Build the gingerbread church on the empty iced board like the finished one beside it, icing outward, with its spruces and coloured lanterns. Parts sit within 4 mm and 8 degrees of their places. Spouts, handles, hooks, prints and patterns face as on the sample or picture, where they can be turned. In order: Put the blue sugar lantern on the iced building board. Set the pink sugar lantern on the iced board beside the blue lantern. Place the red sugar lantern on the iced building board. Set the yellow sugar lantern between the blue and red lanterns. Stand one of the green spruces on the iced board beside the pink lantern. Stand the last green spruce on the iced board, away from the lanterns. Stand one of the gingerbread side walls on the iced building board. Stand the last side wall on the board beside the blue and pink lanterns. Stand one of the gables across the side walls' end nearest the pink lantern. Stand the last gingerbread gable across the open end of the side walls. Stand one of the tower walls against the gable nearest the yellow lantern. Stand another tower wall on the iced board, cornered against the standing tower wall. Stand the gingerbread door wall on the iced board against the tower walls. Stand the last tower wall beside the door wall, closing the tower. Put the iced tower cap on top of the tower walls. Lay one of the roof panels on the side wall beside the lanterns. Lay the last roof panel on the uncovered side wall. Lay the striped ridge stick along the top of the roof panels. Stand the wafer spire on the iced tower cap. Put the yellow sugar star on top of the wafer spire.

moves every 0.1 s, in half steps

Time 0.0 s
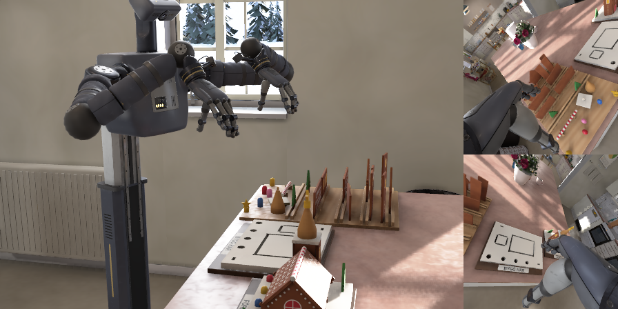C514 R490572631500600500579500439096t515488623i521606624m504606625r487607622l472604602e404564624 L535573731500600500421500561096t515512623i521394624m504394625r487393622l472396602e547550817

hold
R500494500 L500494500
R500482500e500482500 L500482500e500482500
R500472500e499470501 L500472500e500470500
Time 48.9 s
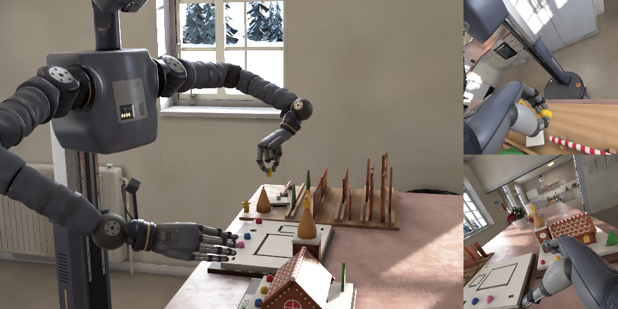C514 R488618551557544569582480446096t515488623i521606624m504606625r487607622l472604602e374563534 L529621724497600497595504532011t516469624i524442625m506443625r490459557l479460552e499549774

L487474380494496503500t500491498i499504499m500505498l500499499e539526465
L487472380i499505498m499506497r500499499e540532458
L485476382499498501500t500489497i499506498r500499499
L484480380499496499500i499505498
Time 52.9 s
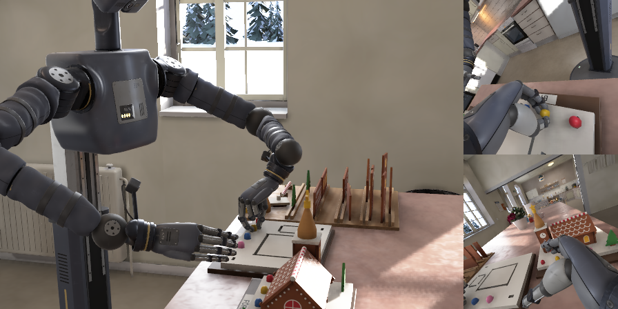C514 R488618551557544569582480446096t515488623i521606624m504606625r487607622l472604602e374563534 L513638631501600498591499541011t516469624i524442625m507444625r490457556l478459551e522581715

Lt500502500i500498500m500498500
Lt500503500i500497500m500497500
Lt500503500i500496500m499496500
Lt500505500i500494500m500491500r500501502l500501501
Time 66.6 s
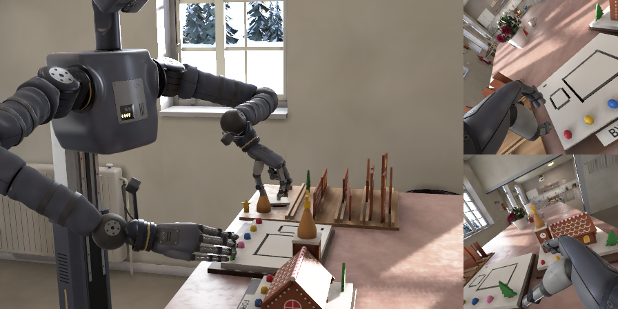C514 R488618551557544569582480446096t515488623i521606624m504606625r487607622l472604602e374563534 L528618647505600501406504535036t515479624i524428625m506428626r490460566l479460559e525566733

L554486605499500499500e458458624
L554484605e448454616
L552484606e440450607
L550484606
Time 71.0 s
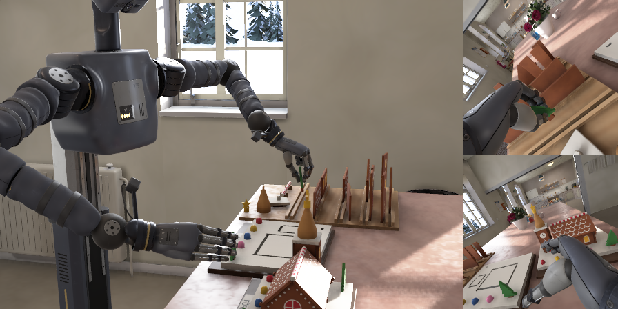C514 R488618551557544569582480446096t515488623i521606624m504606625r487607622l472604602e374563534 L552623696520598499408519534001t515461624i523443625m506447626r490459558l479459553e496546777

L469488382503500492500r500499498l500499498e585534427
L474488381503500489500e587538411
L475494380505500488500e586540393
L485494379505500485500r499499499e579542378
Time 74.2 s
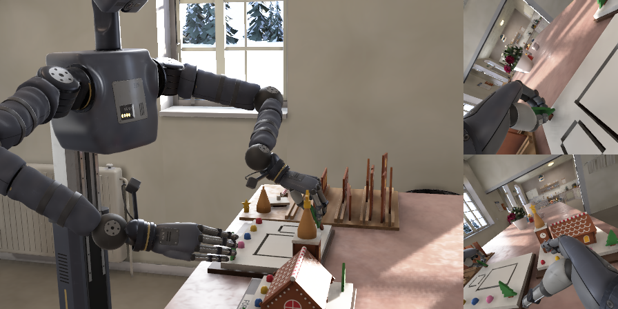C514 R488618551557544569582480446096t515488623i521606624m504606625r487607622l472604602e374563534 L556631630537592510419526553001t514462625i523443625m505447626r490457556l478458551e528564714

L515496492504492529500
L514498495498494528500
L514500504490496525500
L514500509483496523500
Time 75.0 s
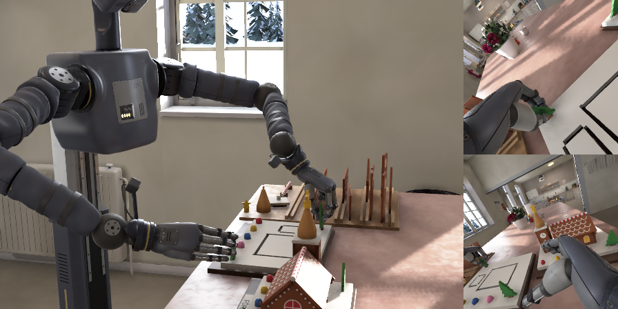C514 R488618551557544569582480446096t515488623i521606624m504606625r487607622l472604602e374563534 L560633631507600496412508547001t514462625i523444625m505447625r490457556l478458551e528562722

L504510504493500504500
L503510503
L501506501
hold
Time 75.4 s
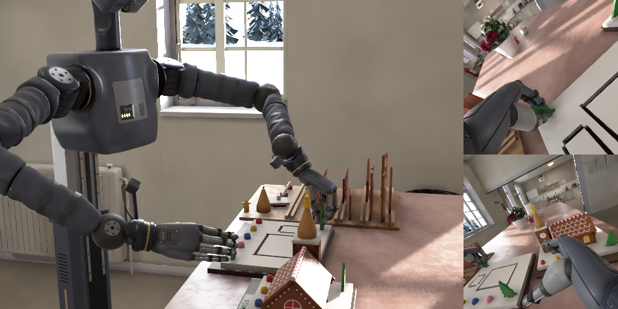C514 R488618551557544569582480446096t515488623i521606624m504606625r487607622l472604602e374563534 L560634632506600493412508547001t514462625i523444625m505447626r490457556l478458551e527563724

hold
Lt501487495i499505498m500508496
L500498500t500495499i500502500m500503499
Lt500501500i500499500m500499500
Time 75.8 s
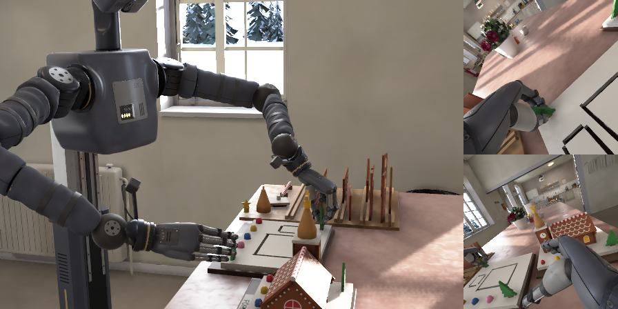C514 R488618551557544569582480446096t515488623i521606624m504606625r487607622l472604602e374563534 L560634632506600494412508547003t515463625i523443625m506447626r490457556l478458551e528563724

Lt500502500i500498500m500498500
Lt500503500i500496500m500497500
Lt500504500i500495500m500496500
Lt500505499i500495500m500493499r500501502l501502502
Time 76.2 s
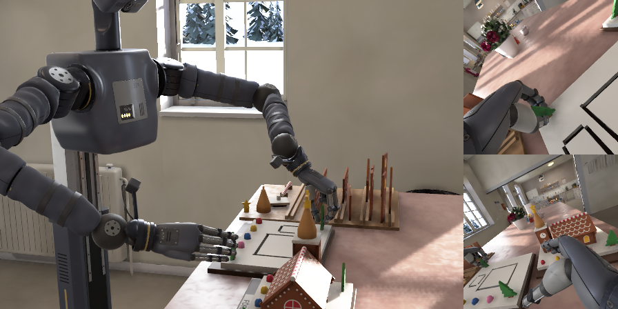C514 R488618551557544569582480446096t515488623i521606624m504606625r487607622l472604602e374563534 L560634632506600494412508547011t514466625i523439625m506443626r490457556l478458551e528563724

Li500498500r500502506l501503503
Lr500501504l500502505
Lt500502500i500499500m500497500r500501503
L500486500t500507500i500494500m501492500r500500502l500500502
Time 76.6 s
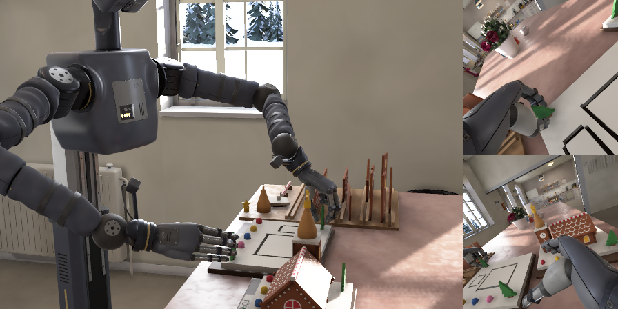C514 R488618551557544569582480446096t515488623i521606624m504606625r487607622l472604602e374563534 L560634632506600494412508547018t514470624i523437625m506437625r490459561l478461556e528563724

L500468500l501500502e504480504
L500448500r500500502e505470506
L499434501r500500502e505466509
L500442506500498500500r500500502l500500502
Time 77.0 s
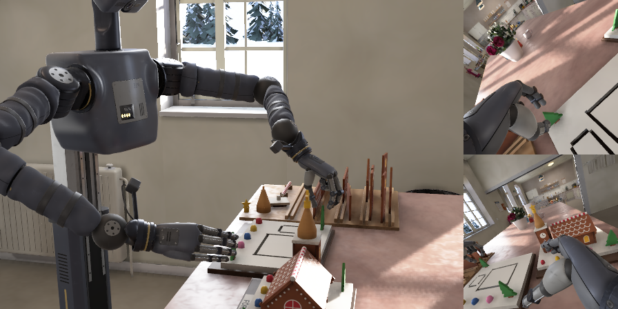C514 R488618551557544569582480446096t515488623i521606624m504606625r487607622l472604602e374563534 L560622632506600493412509547030t514476624i523431625m507430625r490459563l479461558e528558725

L502458514501498501500r500500502
L509470537501496501500r500500502
L515474562501494501500
L519478587501494501500r500501501
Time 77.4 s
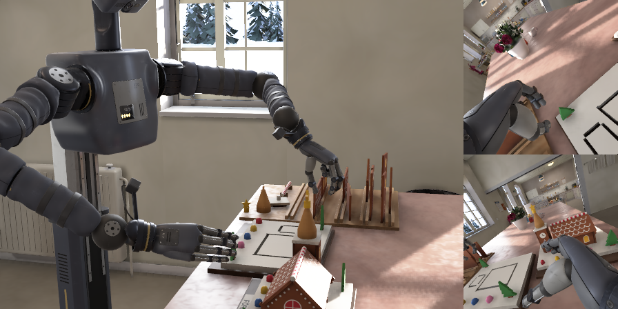C514 R488618551557544569582480446096t515488623i521606624m504606625r487607622l472604602e374563534 L562616639506600494411507544030t514476624i523431625m507430625r490459565l478461559e527554733

L523478606501494501500e470474589
L524482616501492501500e463472590
L525486615503492503500
L525492615503494503500
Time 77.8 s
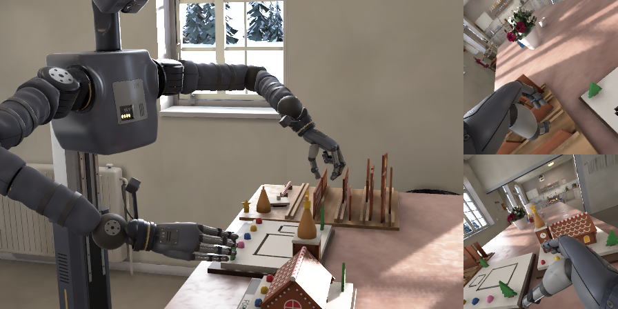C514 R488618551557544569582480446096t515488623i521606624m504606625r487607622l472604602e374563534 L568612667504600496408506539030t514476624i523431625m507430625r490460566l478461559e519549752

L525498615504492502500
L524506616503492503500
L521510616503492503500
L518512616501492501500
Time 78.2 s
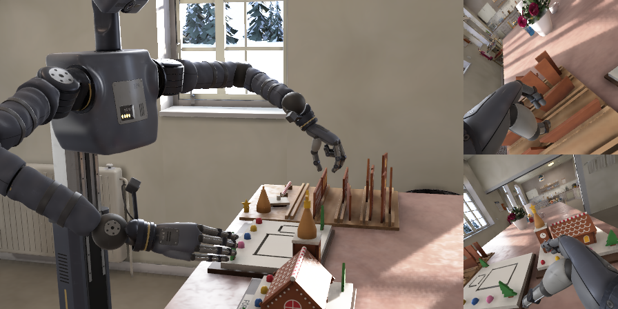C514 R488618551557544569582480446096t515488623i521606624m504606625r487607622l472604602e374563534 L572613692503600498406503533030t514476624i523431625m507430625r490460566l478461559e508547767

L515514616501492501500
L514514617503492503500
L511514617503492503500
L509516605501492501500
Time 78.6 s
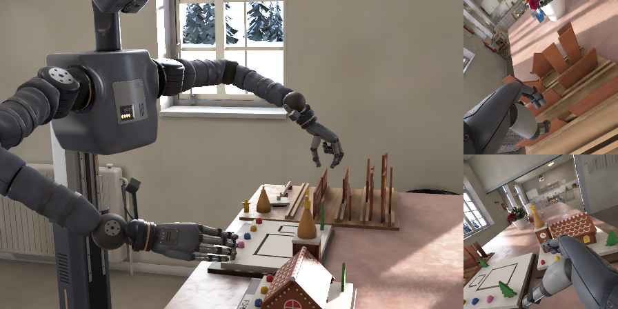C514 R488618551557544569582480446096t515488623i521606624m504606625r487607622l472604602e374563534 L575616718501600499404501528030t514476624i523431625m507430625r490460566l478461559e496545777

L507518588501494501500
L504520561501496501500
L503520533501496501500
L501516513
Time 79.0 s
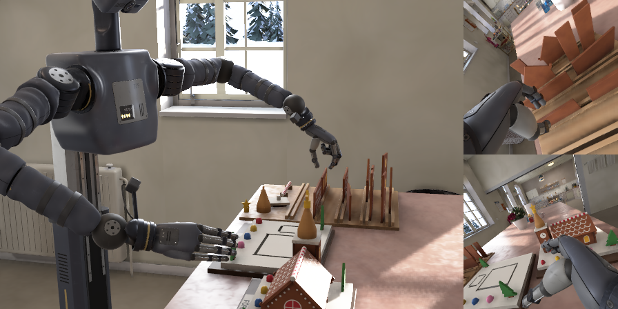C514 R488618551557544569582480446096t515488623i521606624m504606625r487607622l472604602e374563534 L576621730500600500403500525030t514476624i523431625m507430625r490460566l478461559e491544780

hold
hold
hold
hold
L500508500t501498500i500502500m500502500
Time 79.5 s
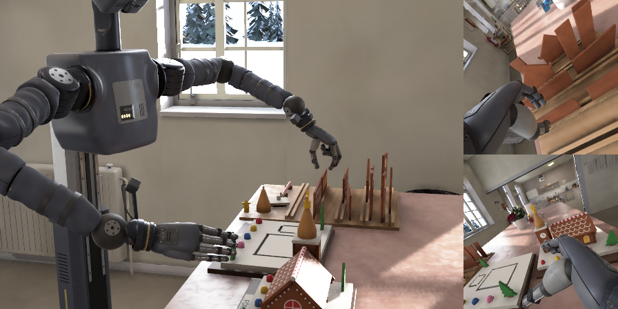C514 R488618551557544569582480446096t515488623i521606624m504606625r487607622l472604602e374563534 L576621730500600500403500525030t514476624i523431625m507430625r490460566l478461559e491544780

L501518501t501496500i500504500m500504500
L501528501500502500500m500504500
L499530501t500497500i500504500m500504500
L499528501t500497500i500504500m500504500
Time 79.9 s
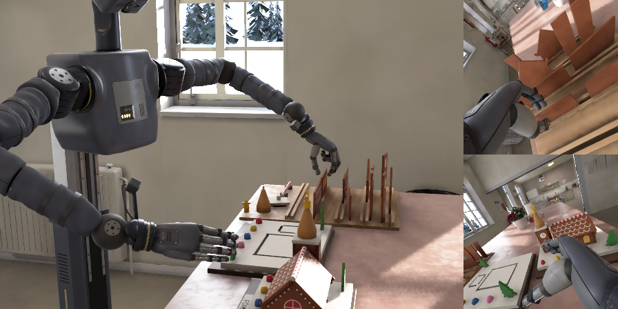C514 R488618551557544569582480446096t515488623i521606624m504606625r487607622l472604602e374563534 L576627730500600500403500525021t515472624i523436625m507435625r490460566l478461559e493545779

L500522500i500504500m500504500
L500514500t500497500i500504500m500504500
Lt500497500i500505500m500504500
Lt500497500i500505500m500504500
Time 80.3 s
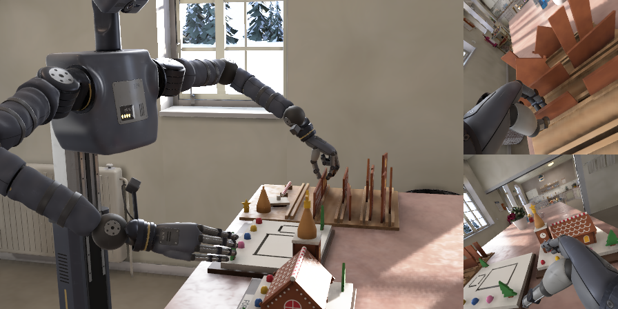C514 R488618551557544569582480446096t515488623i521606624m504606625r487607622l472604602e374563534 L576630730500600500403500525013t515469624i523441625m507440625r490460566l478461559e494545778

L500498500t500497500i500505500m500505500
Lt500497500i500505500m500505500
Lt500497500i500505500m500505500
Lt500497500i500505500m500505500
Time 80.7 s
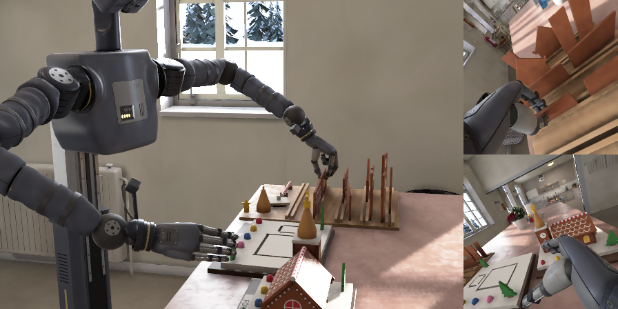C514 R488618551557544569582480446096t515488623i521606624m504606625r487607622l472604602e374563534 L576629730500600500403500525005t515466624i524446626m507446625r490460566l478461559e494545778

Lt499500500i500501499m500503500
Lt500494498i499503498m499502498r500500499
Lt501487495i499505497m499504497r500500497l501500498
L500490500t502482494i498508497m499505497
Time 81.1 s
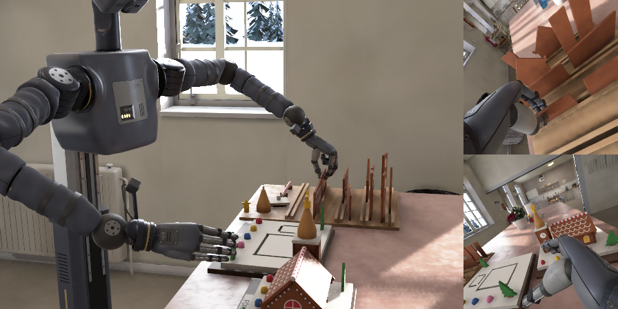C514 R488618551557544569582480446096t515488623i521606624m504606625r487607622l472604602e374563534 L576629730500600500403500525002t515464623i524447625m506447624r490460564l479461558e494545778

L500472500t502485495r500500497l501499497
L496448498500500503500m500506497r500500497
L490424492501500504500l501500498
L481416482503500506500r500500497l500500498
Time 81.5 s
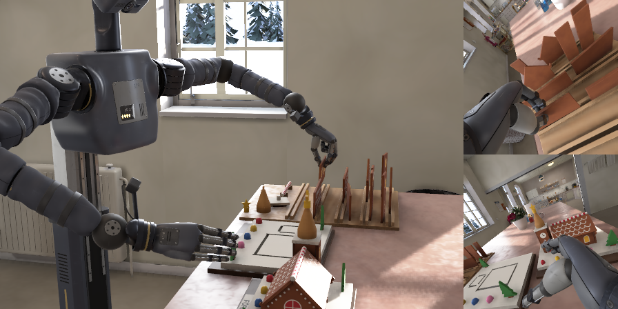C514 R488618551557544569582480446096t515488623i521606624m504606625r487607622l472604602e374563534 L575619729499600501403498525001t515463623i523447625m507447625r490460561l479460556e491544780

L466424466505500506500l500500498
L453438445507500507500
L445456421507502507500r500499497l500499498
L446472401507502507500
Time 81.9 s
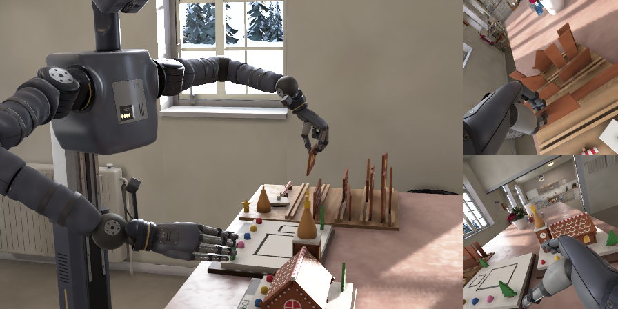C514 R488618551557544569582480446096t515488623i521606624m504606625r487607622l472604602e374563534 L564605715493600505404492526001t515463623i523447625m507447625r490460558l479460553e490543780

L455484390505500509500
Re500500500 L465494383505500509500r500499499l500499498e577506442
L472500380507500510500
L481500377504502510500
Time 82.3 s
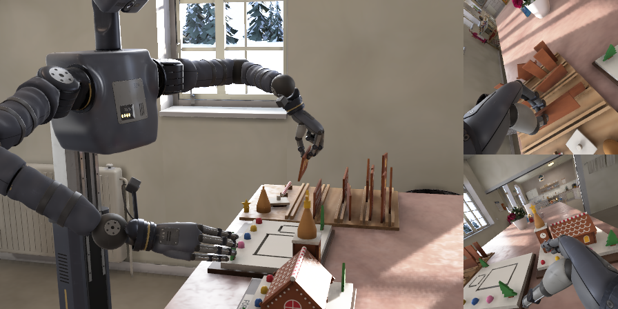C514 R488618551557544569582480446096t515488623i521606624m504606625r487607622l472604602e374563534 L556603690487599510404484525001t515463623i523447625m507447625r490459557l478459551e506544769

L484508377502502511500i498509496r499499499
L488508379504500510500
L491508379502500509500
L492510378500500508500e554504390
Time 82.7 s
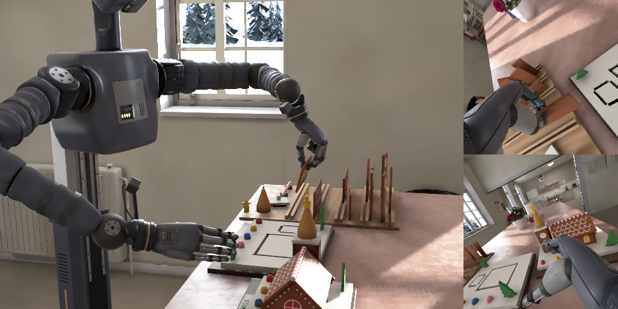C514 R488618551557544569582480446096t515488623i521606624m504606625r487607622l472604602e374563534 L554605663479597512406477525001t515463623i523447625m507447625r490458556l478458551e522547746

L492514378501500510500
L494516379502500509500
L494518379500500508500
L495520381500500508500
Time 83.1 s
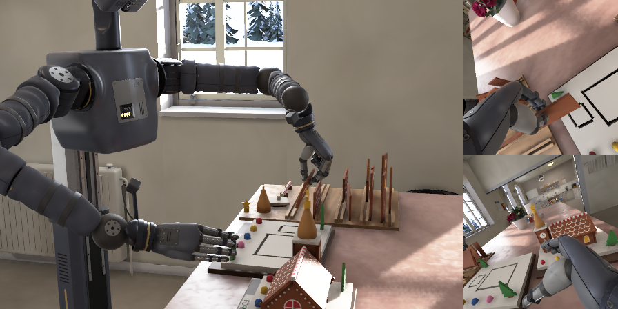C514 R488618551557544569582480446096t515488623i521606624m504606625r487607622l472604602e374563534 L552609636472595513408470525001t515463623i523447625m507447625r490458556l478458551e530549720

L494526382498500507500e505512380
L492530383498500507500
L493532385497500505500
L492534392497500505500
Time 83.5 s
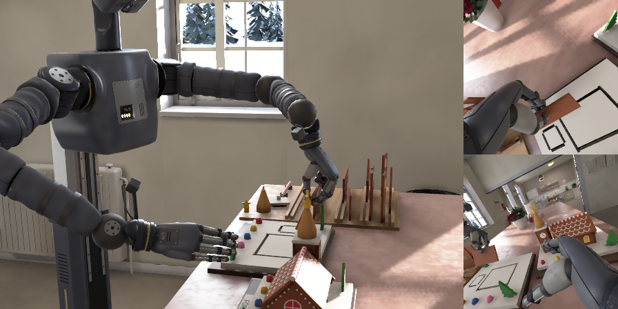C514 R488618551557544569582480446096t515488623i521606624m504606625r487607622l472604602e374563534 L551616611466593512410464525001t515463623i523447625m507447625r490458556l478458551e529553694

L491538406497500505500
L494536430
L495532461497500500500
L498520486497500500500
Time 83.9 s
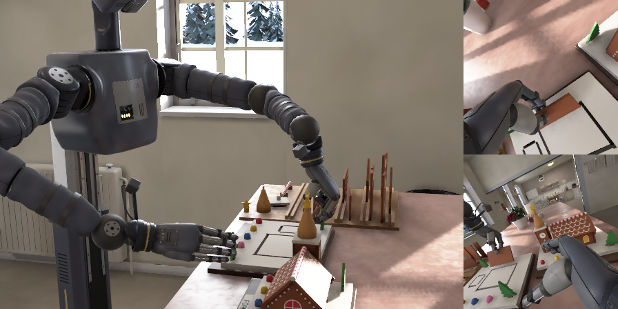C514 R488618550557544569582480446096t515488623i521606624m504606625r487607622l472604602e374563534 L549623597464593511411462526001t515463623i523447625m507447625r490458556l478458551e524558677

L499510499
L501502501
hold
hold
